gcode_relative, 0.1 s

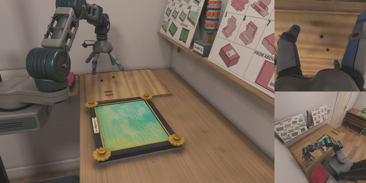R 436 356 97, 0 0 -100, 69 73 0, 160, tips 0 -90 158, 124 0 138, 0 91 158, -123 0 139. Base. Camera 341 -844 520, 21 87 -44, 97 -23 1

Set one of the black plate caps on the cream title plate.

G91 G1 X-1.6 Y2.1 Z0.0 A0.0 B0.0 C7.0 S140.6
M100 (thumb) 0.0 2.3 -0.6
M100 (middle) 0.0 -2.2 -0.7
